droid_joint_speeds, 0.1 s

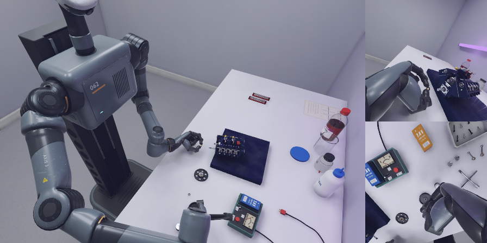R joints 47 46 -44 64 -88 89 -97, 561 -119 103, -39 82 -42, 17 -38 -91, 0, tips 24 43 81, 23 47 124, 6 44 75, -13 40 67. L joints -14 9 -42 116 103 95 -30, 436 162 42, 87 24 -42, 22 -97 -12, 0, tips 17 -33 108, 25 -54 110, 6 -45 65, -13 -42 58. Torso joints 649. Camera 672 -424 832, -35 61 -71, 87 50 0

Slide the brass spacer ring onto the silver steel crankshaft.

[0.00, 0.00, 0.00, 0.00, 0.00, 0.00, -0.01, 1.00, 0.000, 0.000, 0.000, 0.000, 0.000, 0.000, 0.000, 0.000, 0.000, 0.000, 0.000, 0.000, 0.13, -0.16, -0.06, -0.46, -0.40, 0.15, 0.84, 1.00, 0.000, 0.000, 0.000, 0.000, 0.000, 0.000, 0.000, 0.000, 0.000, 0.000, 0.000, 0.000, 0.000]
